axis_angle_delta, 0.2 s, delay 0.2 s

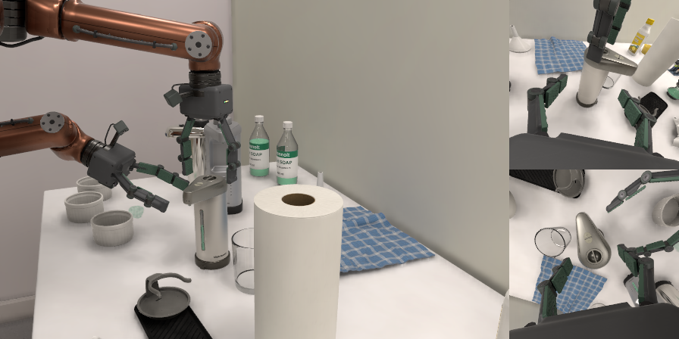R 564 -401 213, 0 0 -100, 29 96 0, 99. L 565 -317 155, 0 -91 -41, -100 0 0, 110. Camera -337 -697 531, 93 20 -32, 21 -98 -1

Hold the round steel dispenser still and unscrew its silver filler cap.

right position: 0.1 0.0 2.9; rotation: 1.00 0.08 -0.01 0.2; gripper: 5.9
left position: 0.0 0.0 0.0; rotation: 0.93 -0.09 -0.36 0.2
